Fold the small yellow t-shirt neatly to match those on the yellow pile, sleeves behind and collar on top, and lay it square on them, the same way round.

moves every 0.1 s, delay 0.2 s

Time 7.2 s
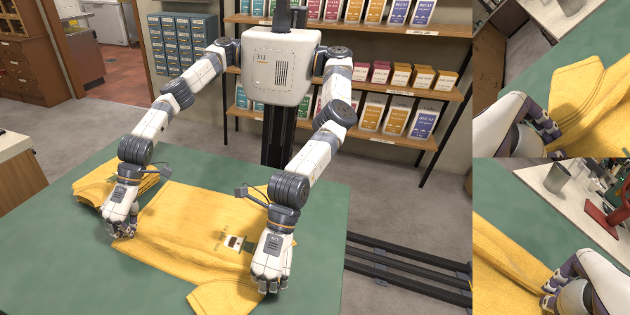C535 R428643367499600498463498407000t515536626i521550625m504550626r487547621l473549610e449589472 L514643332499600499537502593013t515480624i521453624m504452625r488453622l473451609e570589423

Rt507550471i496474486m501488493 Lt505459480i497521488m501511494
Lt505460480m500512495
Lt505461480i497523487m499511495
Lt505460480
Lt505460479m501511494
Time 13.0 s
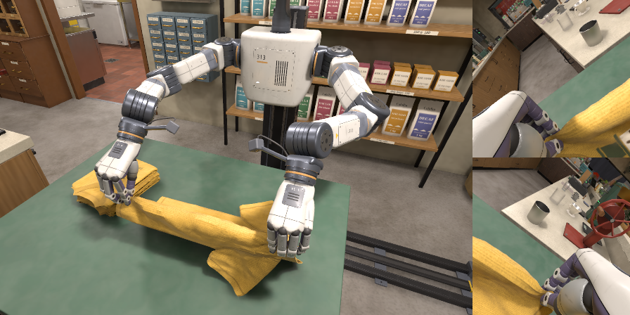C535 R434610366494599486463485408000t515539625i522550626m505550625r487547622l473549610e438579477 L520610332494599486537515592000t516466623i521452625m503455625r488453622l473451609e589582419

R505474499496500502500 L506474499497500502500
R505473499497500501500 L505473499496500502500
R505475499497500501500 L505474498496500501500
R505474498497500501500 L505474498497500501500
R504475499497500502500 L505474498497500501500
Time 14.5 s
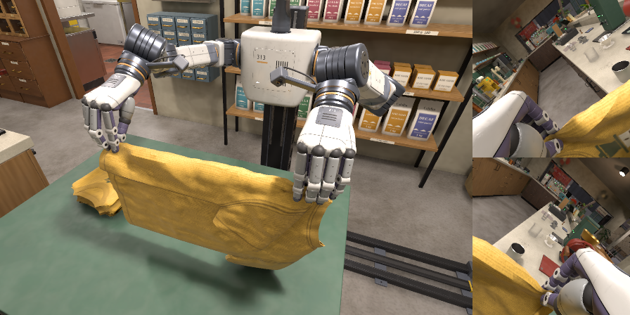C535 R440568360487593467465465413000t515539625i522550626m505550625r487547622l473549610e442560475 L526568326486593467535536587000t516466623i521451625m503455625r488453622l473451609e593565418

R499482492497500501500 L500482492497500501500
R499484494498500502500 L501484493497500501500
R500488496498500501500 L500488495
R500491497 L501492496
R499496498499500500500 L500496498499500500500
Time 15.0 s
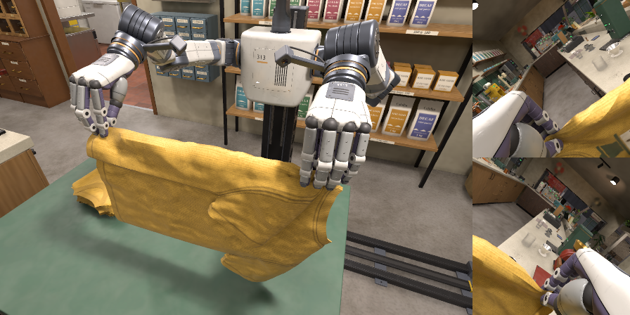C535 R439557356485591462466459415000t515539625i522550626m505550625r487547622l473549610e448554472 L526557321485591462534541585000t516466623i521451625m503455625r488453622l473451609e588559419

hold
hold
hold
hold
R500500501
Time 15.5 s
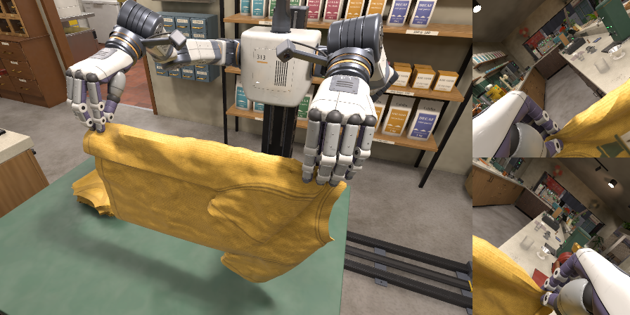C535 R439555355484591461466458416000t515539625i522550626m505550625r487547622l473549610e450553471 L526555320484591461534542584000t516465623i521451625m503455625r488453622l473451609e586558419

R501501503 L501501503
R502504506 L503504506e514504499
R504507510 L505507510
R505509514 L507509513
R507511517 L507511517
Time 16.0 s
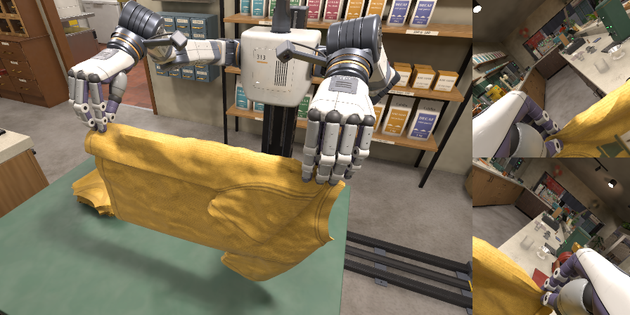C535 R440556356484591461466458416000t515539625i522551626m505550625r487547622l473549610e448554472 L526556321484591461534542584000t516465623i521451625m503455625r488453622l473451609e589559419

R508514519 L508514519
R508516521e477512516 L509516522
R509518522e478512517 L510517522
R509518523e481511514 L510518522
R509519522 L509518522
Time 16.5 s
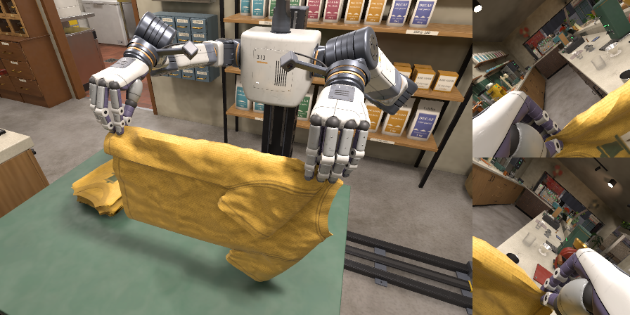C535 R443562365484590460466457416000t515539625i522551626m505550625r487547622l473549610e436561479 L530562330484590460534543584000t516465623i521451625m503455625r488453622l473451609e602566419

R508518522 L509519522
R508520522 L509519522
R509519521 L509519521
R509520520 L509519520
R508520520 L508520520
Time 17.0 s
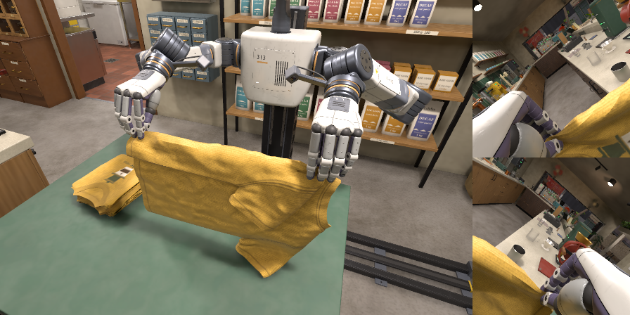C535 R448572377484590460466457416000t515539625i522551626m505550625r487547622l473549610e427568486 L535572342484590460534543584000t516465623i521451625m503455625r488453622l473451609e616574421

R508520520 L508520520
R508520520 L508521520e521508509
R508520520 L509521520
R508521520e491508513 L509521520
R508522520 L508521520
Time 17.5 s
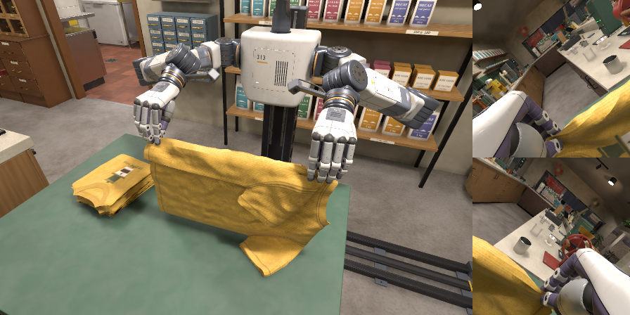C535 R453583388484590460466457416000t515539625i522551626m505550625r487547622l473549610e422575493 L539583353484590460534543584000t516465623i521451625m503455625r488453622l473451609e626580425

R507521519 L508521519
R508522519 L508522519
R508522519 L508522519
R508522519 L508521519
R507521519 L508521519
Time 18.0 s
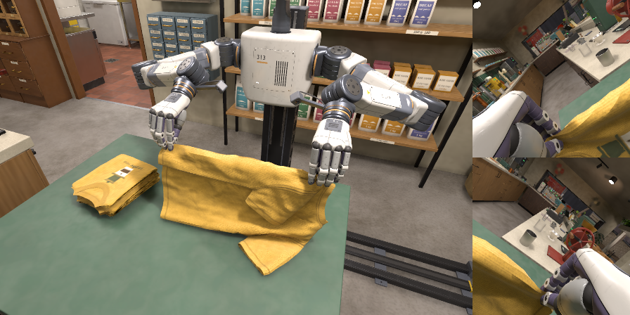C535 R456593397484590460466457416000t515539625i522551626m505550625r487547622l473549610e418580499 L543593363484591461534542584000t516465623i521451625m503455625r488453622l473451609e635585430

R508522519 L508521519
R508522519e496508510 L508522519
R508522519 L508522519
R507522519 L508522519
R507522519 L508522519
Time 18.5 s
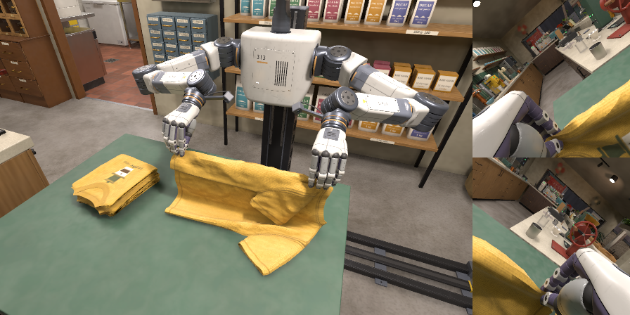C535 R461606409484591460466458416000t515539625i522551626m505550625r487547622l473549610e415586504 L548606374484591461534542584000t516465623i521451625m503455625r488453622l473451609e643589436

R508522519 L507522519e512501510
R508522519 L508523519
R507522518 L508522518
R507523518 L508522518
R508522518e500510508 L507522518
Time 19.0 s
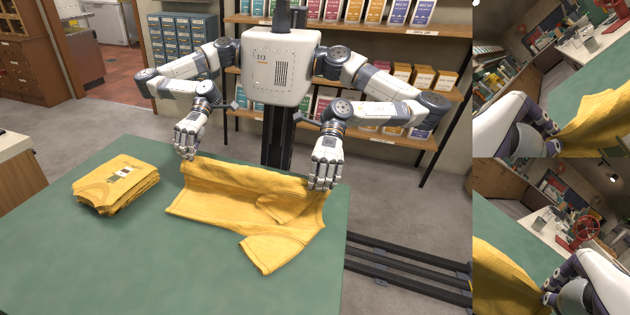C535 R465618419484591461466458416000t515539625i522551626m505550625r487547622l473549610e414592509 L552618384484591461534542584000t516465623i521451625m503455625r488453622l473451609e649591442

R508522519e500508507 L507522518
R508522519 L508522519
R507522519 L509522519
R507520519 L508520519
R507518518 L507518518
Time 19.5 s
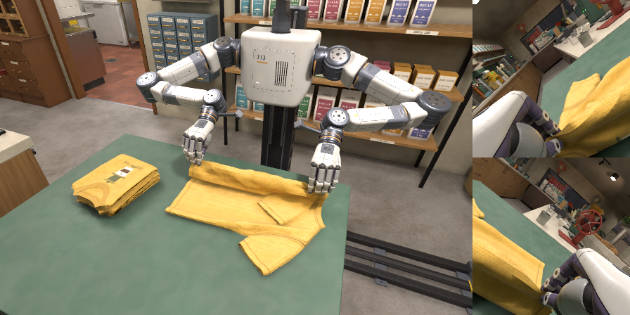C535 R469630429484591461466458416000t515539625i522551626m505550625r487547622l473549610e414598514 L556629394484591461534542584000t516465623i521451625m503455625r488453622l473451609e654593448

R507516516 L507516516
R506513513 L506513513
R504510509 L504510510
R502507507 L503507507
R501504504
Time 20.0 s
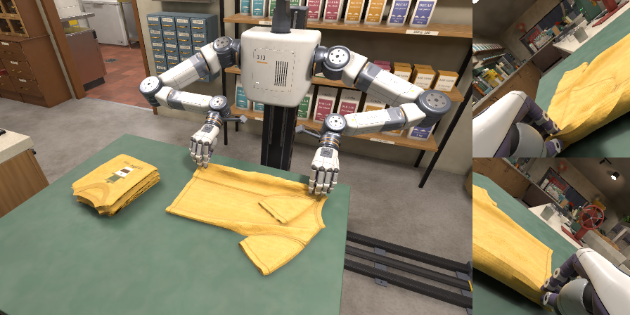C535 R473639438484591461466458416000t515539625i522551626m505550625r487547622l473549610e415604518 L559639403484591461534542584000t516465623i521451625m503455625r488453622l473451609e658594453

hold
L500500500
hold
Rt506546472i496474486 Lt504462480m502510494r500499500
Rt504532483i498485493m499497496r499507501l498506501 Lt503472488i498513493m501500497r499492501l498493502
Rt501502496i499509500m499513500r499518502l497518501 Lt500497499i500491500m500484501r499479502l497484502
Rt501480499i500521500m499525501r499529502l499526500 Lt498517502i500473502m500471501r499470501l499472501
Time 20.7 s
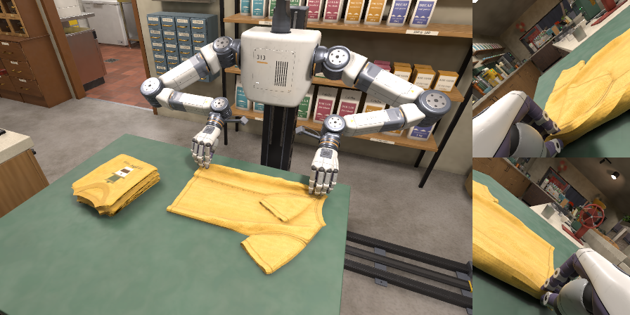C535 R473641440484591461466458416000t515539625i522551626m505550625r487547622l473549610e415605519 L560640405484591461534542584000t516465623i521451625m504455625r488453622l473451609e658594454

Rt502475500i503524499m501522501r500521500l501520500 Lt498522502i496474501m500473501r500480499l501478499
Rt501473501i502522499m500517500r502510498l501511499 Lt498522502i498478499m501482500r501491498
Rt500489500i501510499m500506499r501505498l502507499 Lt500509500i498492498r501496498l502494499
Ri500502500l501505499 L500501500i499498499
Lt500503500
